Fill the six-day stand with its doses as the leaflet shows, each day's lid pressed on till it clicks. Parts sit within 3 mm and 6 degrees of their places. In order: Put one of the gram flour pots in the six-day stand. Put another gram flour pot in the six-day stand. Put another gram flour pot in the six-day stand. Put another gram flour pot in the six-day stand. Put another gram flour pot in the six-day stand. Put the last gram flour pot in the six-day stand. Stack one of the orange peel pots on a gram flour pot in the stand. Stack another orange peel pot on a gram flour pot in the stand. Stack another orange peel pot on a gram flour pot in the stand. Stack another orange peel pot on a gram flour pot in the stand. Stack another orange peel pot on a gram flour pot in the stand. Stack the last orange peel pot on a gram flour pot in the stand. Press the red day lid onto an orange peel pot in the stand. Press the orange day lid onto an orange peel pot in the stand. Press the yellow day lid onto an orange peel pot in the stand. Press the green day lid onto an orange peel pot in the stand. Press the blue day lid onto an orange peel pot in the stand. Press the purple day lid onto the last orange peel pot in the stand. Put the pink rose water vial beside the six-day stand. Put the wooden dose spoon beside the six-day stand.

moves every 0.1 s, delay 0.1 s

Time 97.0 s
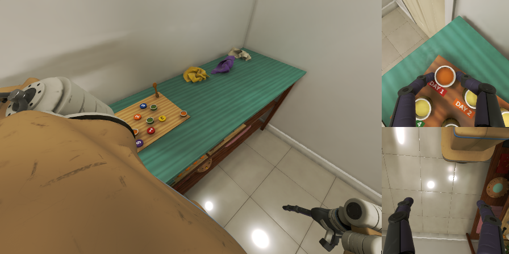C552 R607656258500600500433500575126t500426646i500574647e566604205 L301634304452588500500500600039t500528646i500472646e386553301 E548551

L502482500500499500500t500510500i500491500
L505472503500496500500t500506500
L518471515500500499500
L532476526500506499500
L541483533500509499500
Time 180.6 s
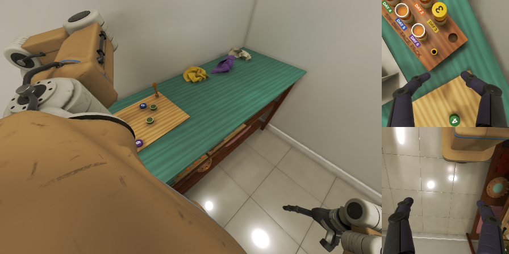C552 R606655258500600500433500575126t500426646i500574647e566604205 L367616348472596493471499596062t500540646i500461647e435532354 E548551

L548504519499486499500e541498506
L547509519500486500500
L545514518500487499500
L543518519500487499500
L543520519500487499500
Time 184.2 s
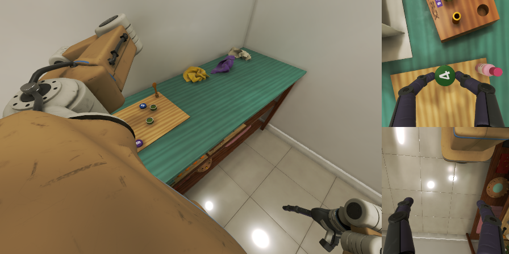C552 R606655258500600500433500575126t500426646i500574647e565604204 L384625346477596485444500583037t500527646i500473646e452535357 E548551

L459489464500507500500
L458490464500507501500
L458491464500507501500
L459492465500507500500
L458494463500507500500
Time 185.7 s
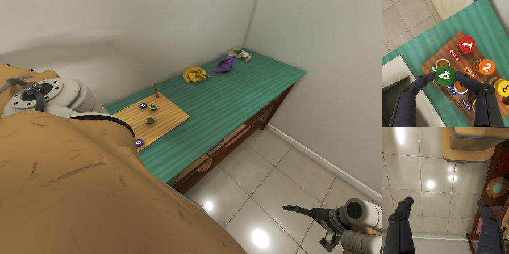C552 R607655258500600500433500575126t500426646i500574647e566604205 L319621293473596494480501598037t500527646i500473646e388540313 E548551

L496502496
hold
hold
hold
hold
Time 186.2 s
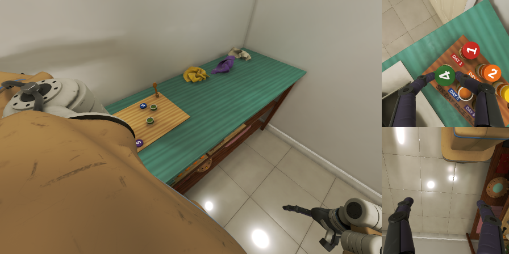C552 R607655258500600500433500575126t500426646i500574647e566604205 L317623291473596495481500598037t500527646i500473646e386541307 E548551

L501507501t500488496i500517495
L501515501t500481494i500527491
L501516500t500480493i500529489
L500512500i500529489
L500506500
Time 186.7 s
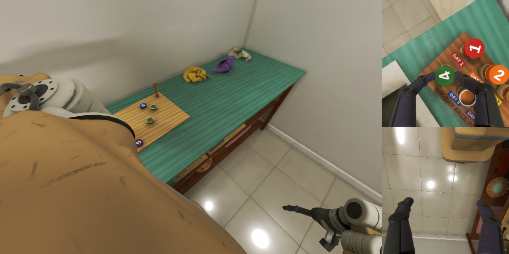C552 R607655258500600500433500575126t500426646i500574647e566604205 L317629292473596495481500598035t500525645i500473646e386544306 E548551

hold
L501499499
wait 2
L501502499
L501505499
L501507499
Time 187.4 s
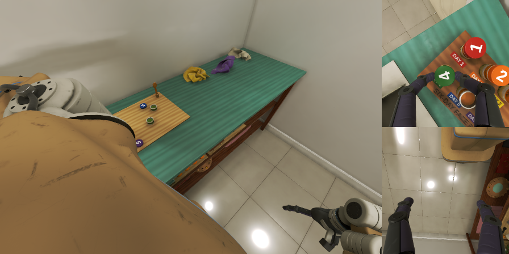C552 R607655258500600500433500575126t500426646i500574647e566604205 L317630292472596495481500598035t500525645i500473646e386545306 E548551

L501509499
hold
hold
L500502500
L501497500
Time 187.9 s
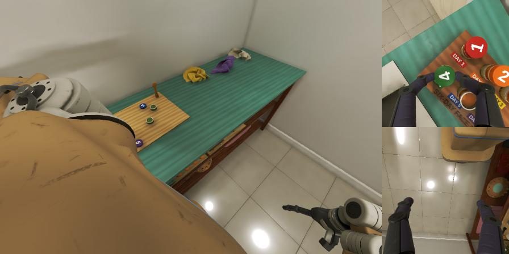C552 R606656259500600500433500575126t500426646i500574647e565604205 L316631292472596495481500598035t500525645i500474646e385546306 E548551

L501497500
hold
hold
hold
hold
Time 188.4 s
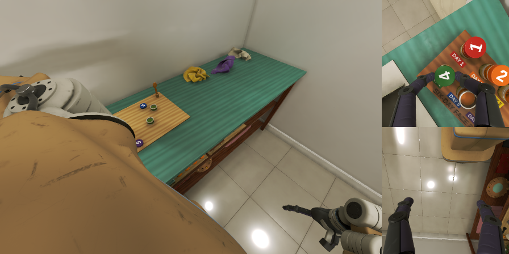C552 R607655258500600500434500575126t500426646i500574647e566604205 L317630292473596495481500598035t500525645i500474646e386545306 E548551

L500498498500501500500t500490497i500515496
L500498498500503500500t500499500i500501500
L500498499500503500500t500502500i500498500
L501498499500503500500t500504500i500496500
L501497499500503500500t500511500i500490500
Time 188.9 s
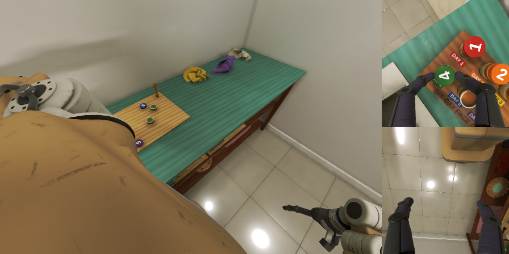C552 R607655258500600500433500575126t500426646i500574647e566604205 L317630292473596496484500599040t500528646i500471646e386545306 E548551

L501494499t500512500i500489500
L503483501500499500500t500508500i500493500
L507473506500496500500
L520475518500500500500
L533484530500506499500
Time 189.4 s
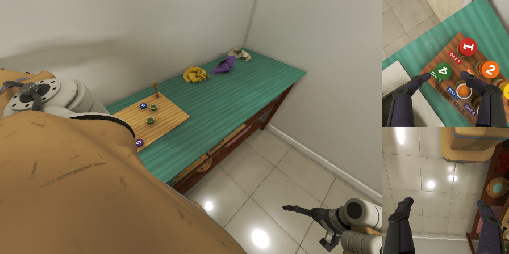C552 R607655258500600500433500575126t500426646i500574647e566604205 L319622294472596495484500599061t500539646i500462646e387542310 E548551

L539489537500508499500
L540492538500509499500
L540494537500510499500
L540495538500510499500
L540496538500509499500
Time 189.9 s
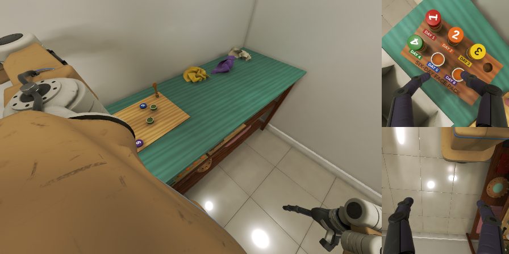C552 R607655258500600500433500575126t500426646i500574647e566604205 L339618313472596500500500600061t500539646i500462646e402538334 E548551

L541496539500509499500e539498531
L540496539500510499500e540500526
L538496538500510499500
L538497539500509499500
L539497539500509499500e543490516
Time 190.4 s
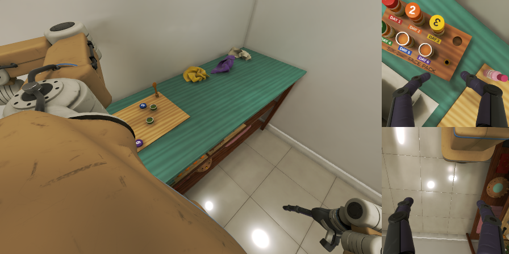C552 R607655258500600500433500575126t500426646i500574647e566604205 L360616335473596505517500598061t500539646i500462646e424537350 E548551

L538497538500509499500e540489512
L538497539500510499500e542492510
L538498539500510500500e542495507
L538499540500510500500
L537500539500509500500
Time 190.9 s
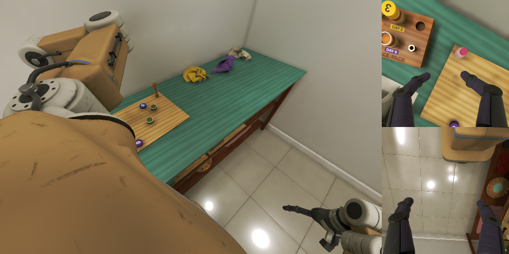C552 R606655258500600500433500575126t500426646i500574647e565604205 L381615356474596510534500594061t500539646i500462646e446533356 E548551

L537502538500509499500
L537506540500510499500
L535510538500509499500
L536512539501509500500
L536512539501509500500
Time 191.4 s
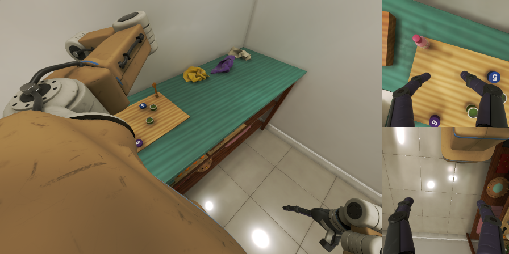C552 R606655258500600500433500575126t500426646i500574647e565604204 L400619378477597513550500587061t500539646i500462646e464533356 E548551

L535512538501509500500
L535513539501509500500
L534513538500509500500
L533514538501509500500
L527515531501508499500
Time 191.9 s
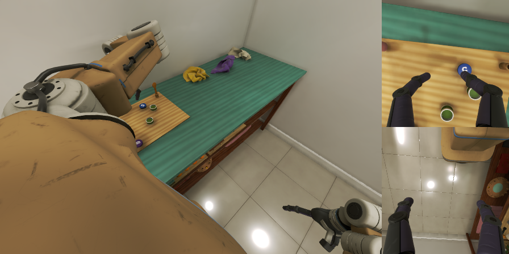C552 R606655258500600500433500575126t500426646i500574647e565604204 L419627399479597516563501577061t500539646i500462646e471538355 E548551

L521515523501506499500
L510508511
L503501502501501500500
hold
hold
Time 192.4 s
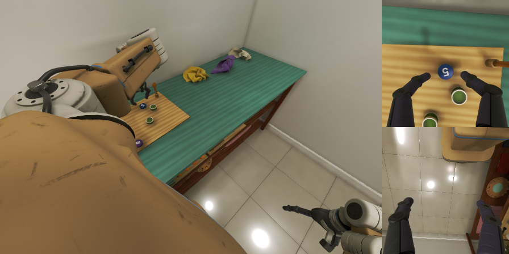C552 R606655258500600500433500575126t500426646i500574647e565604204 L427633408481597518569500573061t500539646i500462646e469542355 E548551

hold
hold
L499498498
hold
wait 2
L500508498t500495500i500505500
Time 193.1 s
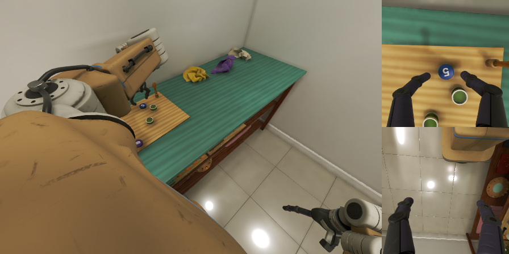C552 R606655258500600500433500575126t500426646i500574647e565604204 L427633408481596518569500573061t500539646i500462646e469542355 E548551

L500519499
L499522500t500495500i500505500
L499520499t500496500i500505500
L500511498t500496500i500505500
Lt500496500i500505500
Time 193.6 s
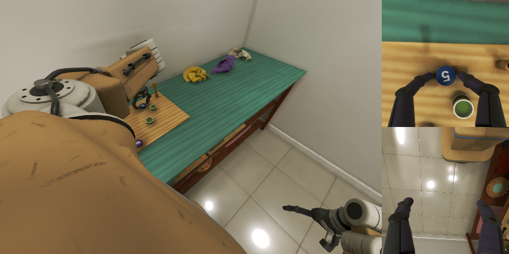C552 R606655258500600500433500575126t500426646i500574647e565604204 L426643408481597518569500573048t500533646i500468646e467548355 E548551

Lt500496500i500505500
Lt500496500i500505500
Lt500496500i500505500
Lt500500501i500501500
Lt500497499i500506498
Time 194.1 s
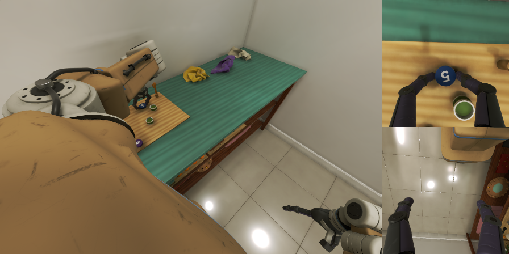C552 R606655258500600500433500575126t500426646i500574647e565604204 L426643408481596518569500573038t500528646i500473647e467549355 E548551

Lt500494498i500510497
L500495499
L500482498t500493498
L498469495500499500500i500509498
L489464484500495500500
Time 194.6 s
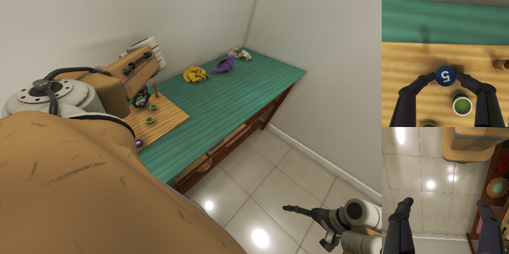C552 R606655258500600500433500575126t500426646i500574647e565604204 L426639408481596518569500573037t500527646i500474646e468547355 E548551

L479466471500491500500e508476501
L472473463500488500500e504480501
L468478459500486500500e500485501
L467480458499485500500e495489501
L466481458499485500500e491489502
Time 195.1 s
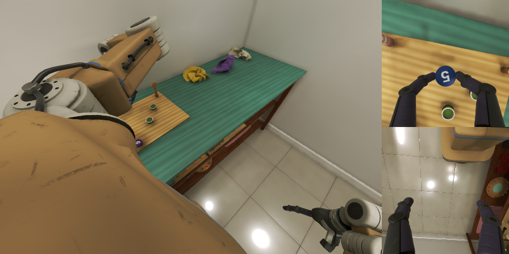C552 R606655258500600500433500575126t500426646i500574647e565604204 L414624392478596515554499584037t500527645i500474646e471535355 E548551

L466481458499485500500
L466483459499485500500
L465485459499485500500
L464489459499485500500
L464493459500485500500
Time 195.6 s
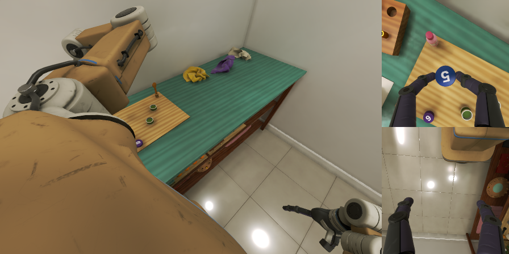C552 R606655258500600500433500575126t500426646i500574647e565604205 L395616371475597508529499596037t500527645i500474646e463531356 E548551

L462496458500485500500
L463498460499485500500
L462499459499485501500
L462499459500485501500
L461499459500485500500
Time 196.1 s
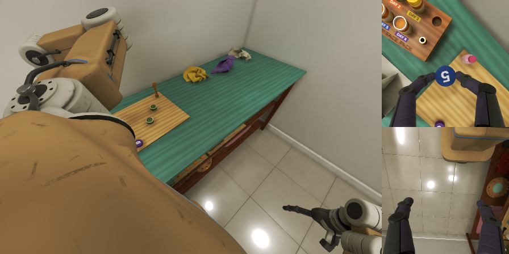C552 R606655258500600500433500575126t500426646i500574647e565604205 L375615349474596500501500600037t500527645i500474646e446531356 E548551

L461501461500485500500
L461502461500485501500
L461502462500485501500
L461502462500485500500
L460502462500485500500
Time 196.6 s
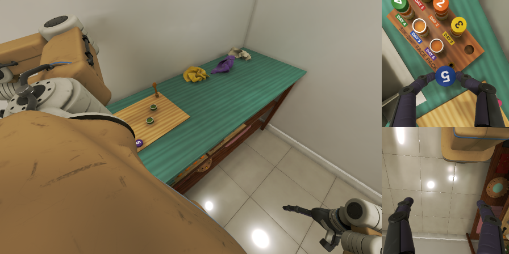C552 R606655258500600500433500575126t500426646i500574647e566604205 L354617329475596493473500596037t500527645i500474646e423534349 E548551

L459503462500485501500
L459504463500485501500
L461505465501486501500
L466508469501488501500
L476509478501491501500
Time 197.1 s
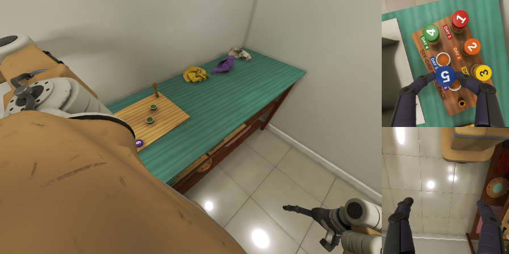C552 R607655258500600500433500575126t500426646i500574647e566604205 L333620310478596486448500586037t500527645i500474646e401539333 E548551

L486506487
hold
hold
hold
L500499499500500500500
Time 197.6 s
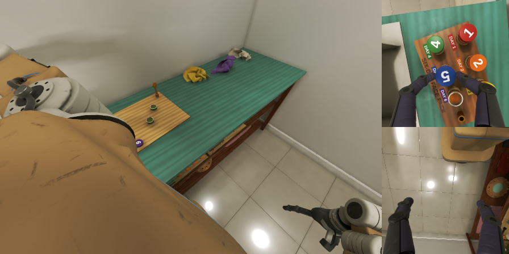C552 R607655258500600500433500575126t500426646i500574647e566604205 L328622306478596485443500582037t500527645i500474646e394541324 E548551

L500499499
L500503499t500489497i500517495
L501512499t500482495i500526491
L501516499t500480494i500528490
L500515499i500528489
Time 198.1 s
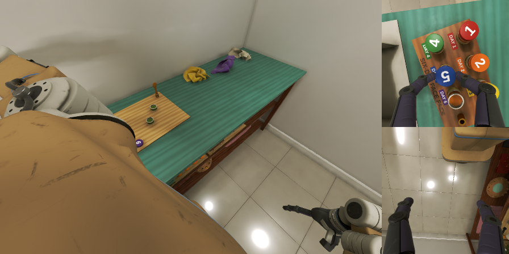C552 R607655258500600500433500575126t500426646i500574647e566604205 L328626306478596485443500582035t500526645i500475646e394542324 E548551

L500509499
Li500529489
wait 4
L500500499
hold
hold
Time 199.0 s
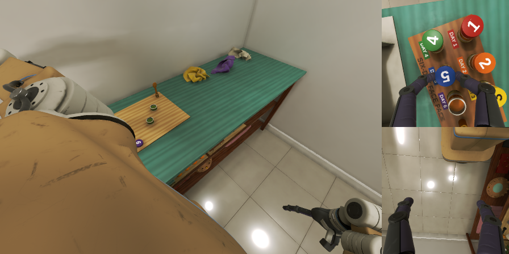C552 R607655258500600500433500575126t500426646i500574647e566604205 L328629306478596485443500582035t500526645i500475646e394544323 E548551

L501503499
L501506499
L501508499
L501509499
L500509499
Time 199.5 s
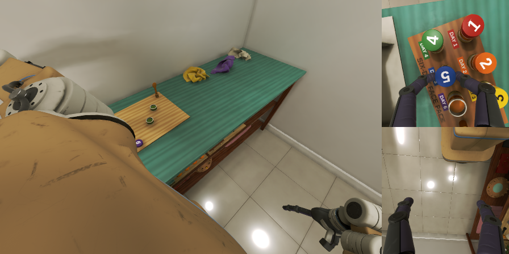C552 R606656259500600500433500575126t500426646i500574647e565604205 L327630306477596485443500582034t500526645i500475645e393544324 E548551

hold
L501503500
L501498500
L501498499
L501498499
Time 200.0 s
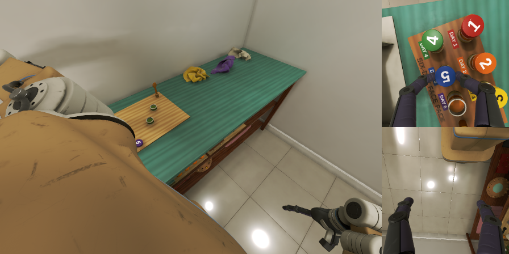C552 R606655258500600500433500575126t500426646i500574647e566604205 L328630306478596485443500582035t500526645i500475646e394544323 E548551

hold
hold
L500499498500499500500t500485496i500522493
L500499499500497500500t500495499i500508498
L500498499500497500500t500501500i500499500
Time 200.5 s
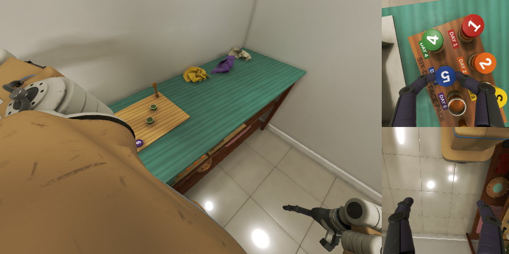C552 R607655258500600500434500575126t500426646i500574647e566604205 L328630306478596485442500582035t500527646i500475646e394544323 E548551

L500498499500497500500t500503500i500497500
L500497498500497500500t500505500i500495500
L501494499t500512500i500487500
L503483500501501500500t500510500i500489500
L508473504501504500500t500506500i500493500
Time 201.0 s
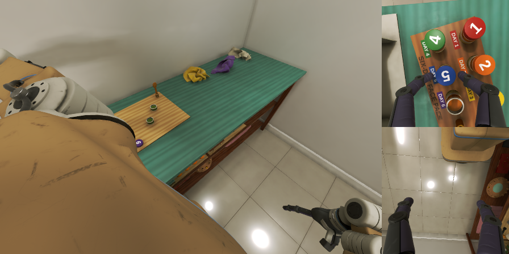C552 R607655258500600500433500575126t500426646i500574647e566604205 L328628306479596484439500579054t500536646i500465646e394543323 E548551

L523475513500499500500
L539483522500493499500
L547490527500489499500
L548494527500488499500
L550497526500488499500
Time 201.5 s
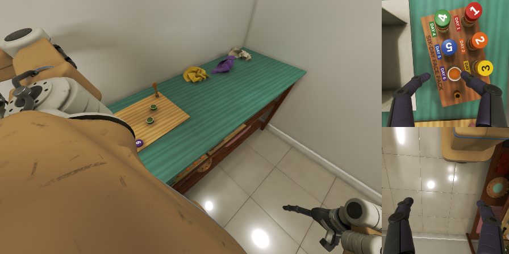C552 R607655258500600500433500575126t500426646i500574647e566604205 L345619316480596483432499573061t500540646i500462646e406537338 E548551

L551499524500488499500
L551502522500488499500
L552503521500487498500
L552504519499488498500
L552505517499488499500
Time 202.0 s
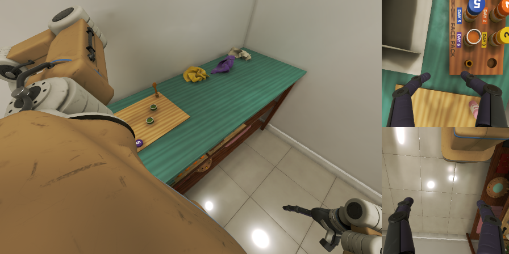C552 R606655258500600500433500575126t500426646i500574647e566604205 L372619329485597480418499557061t500540646i500462646e429530352 E548551

L553505516500488499500e542496509
L554506515500488499500e543495507
L555507513500488499500
L554507511500488499500
L554508509500488499500
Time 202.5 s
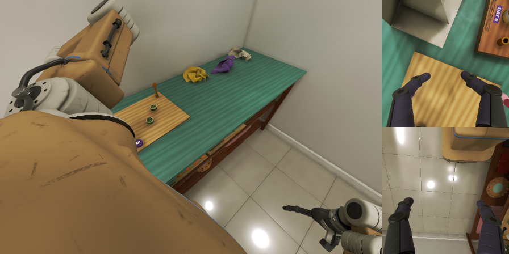C552 R606655258500600500433500575126t500426646i500574647e565604205 L401624337490597477407499537061t500540646i500462646e452527356 E548551

L553509507501489499500
L554510506501489499500
L552510505500489500500
L544512503500491500500
L533513501500493499500
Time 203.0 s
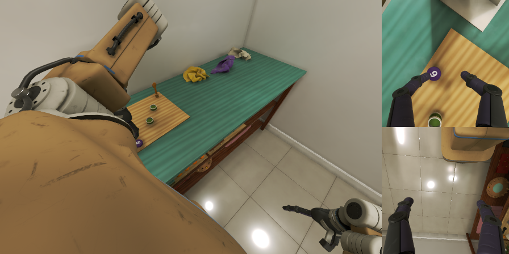C552 R606655258500600500433500575126t500426646i500574647e565604205 L429629341495597476402499518061t500540646i500462646e471524354 E548551

L518509500500496499500
hold
hold
hold
hold
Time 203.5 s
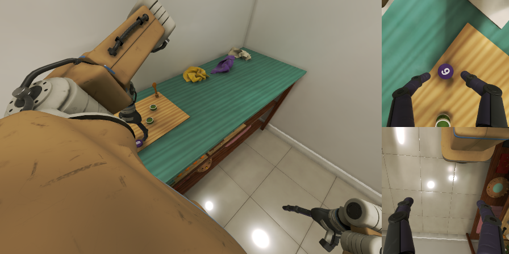C552 R606655258500600500433500575126t500426646i500574647e565604204 L436633342497597476401500513061t500540646i500462646e476525353 E548551

hold
L500509498t500495500i500505500
L500519498
L500523498t500495500
L500520499t500495500i500505500
L500511499t500495500i500505500
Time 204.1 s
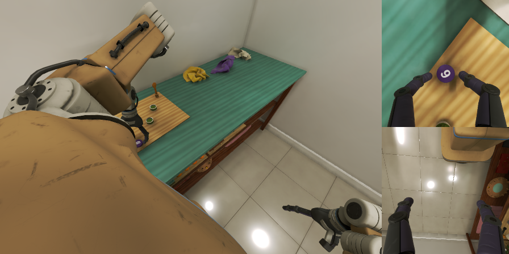C552 R606655258500600500433500575126t500426646i500574647e565604205 L436640341497597475401500513052t500535646i500466646e475531354 E548551

L500502498t500495500
Lt500495500i500505500
Lt500495500i500505500
Lt500495500
Lt500498499
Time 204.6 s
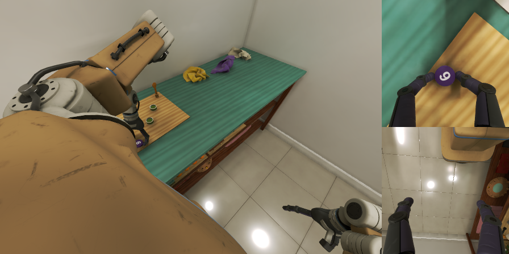C552 R606655258500600500433500575126t500426646i500574647e565604205 L436643341497597476401500513039t500527646i500472647e474534354 E548551

Lt500495498i500508498
Lt500494498i500510497
L500496499
L499483499t500493499i500510498
L495469498500501500500
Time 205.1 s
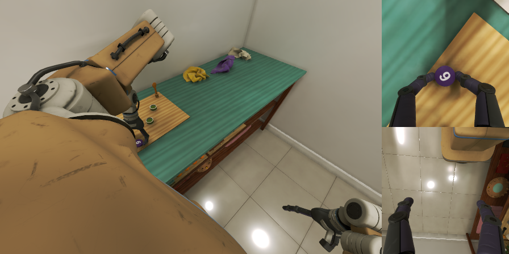C552 R606655258500600500433500575126t500426646i500574647e565604204 L436642341497597476401500513037t500527646i500473646e474534354 E548551

L480467497500506500500
L463471497500512500500
L452479496500516500500
L447484494500517500500
L447487493500517500500
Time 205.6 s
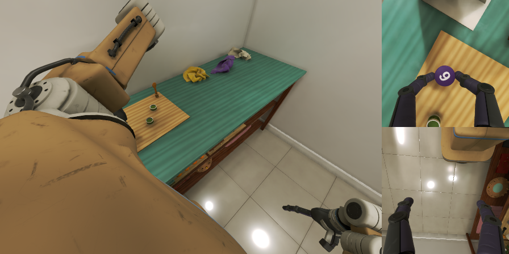C552 R606655258500600500433500575126t500426646i500574647e565604205 L419628341492597477405500531037t500526646i500472646e469526354 E548551

L447488492500517500500
L446489490500518501500
L447490489500518501500
L447491488501518501500
L446492486501518500500
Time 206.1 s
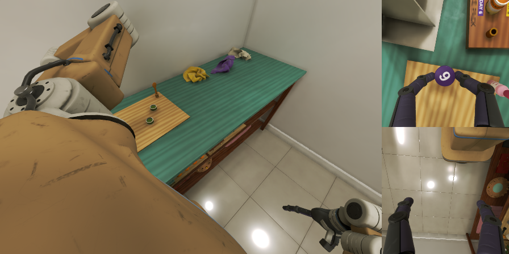C552 R606655258500600500433500575126t500426646i500574647e565604205 L390623337486597480420500560037t500526646i500473646e450529356 E548551

L446493485500518500500
L448494484500517501500
L447495482501518501500
L448496481501518501500
L449497480501517500500
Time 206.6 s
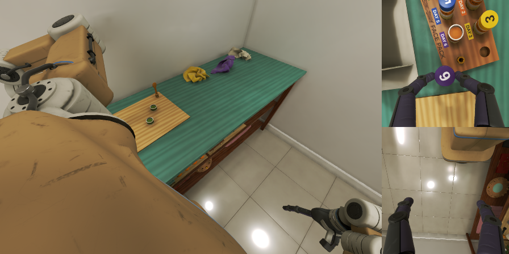C552 R606655258500600500433500575126t500426646i500574647e566604205 L362620329480597486444500583037t500526646i500473646e427534351 E548551

L451499480501517500500
L459504483501514501500
L469506486501511501500
L483504492501506501500
hold
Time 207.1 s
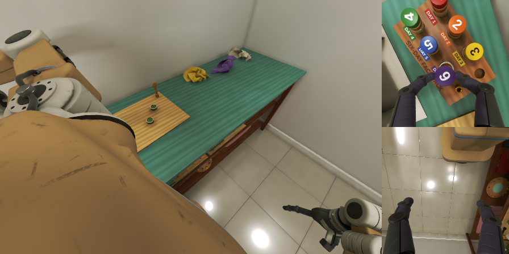C552 R607655258500600500433500575126t500426646i500574647e566604205 L340622321478597492467501594037t500526646i500473646e406538338 E548551

hold
hold
L499508500t500492498i500513497
L499517501t500485495i500522493
L500517500t500480493i500529490
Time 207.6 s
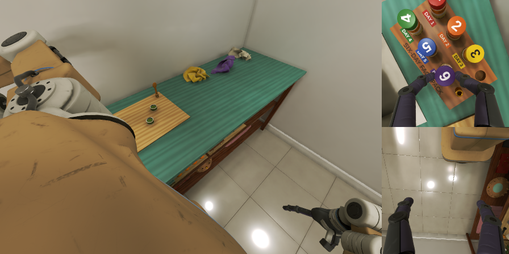C552 R607655258500600500433500575126t500426646i500574647e566604205 L339625321477597492467500594036t500526646i500473646e405538337 E548551

L501512499i500528489
L500505499t500480493i500529489
hold
L500500499
hold
hold
